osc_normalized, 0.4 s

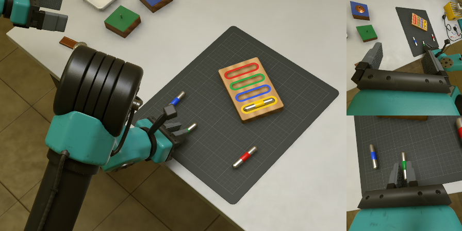R 611 -153 27, 77 -25 -59, -31 -95 0, 14. L 664 171 229, 55 -68 -49, -63 -72 30, 94. Camera 93 -610 1166, 41 36 -84, 52 -84 -11

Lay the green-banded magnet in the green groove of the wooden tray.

[0.002, -0.002, 0.031, 0.000, 0.000, 0.000, 0.99, 0.000, 0.000, 0.000, 0.000, 0.000, 0.000, -1.00]
